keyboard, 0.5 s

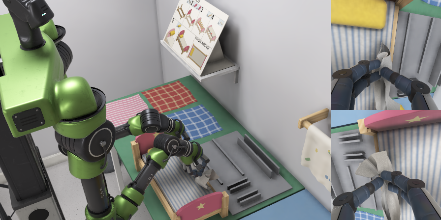R 41 1117 1038, 21 97 10, -89 23 -40, 0, tips 0 -12 143, 12 0 145, -12 8 143. L -21 1116 1178, 21 97 10, 89 -23 40, 0, tips 0 -1 140, 12 -17 146, -12 -15 145. Base. Camera 1292, -5 61 79, 100 8 0

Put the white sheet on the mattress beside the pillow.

R> a26 f24 s11 i4 l8 L> a26 f24 s12 i4 l8 middle 0 1 -1
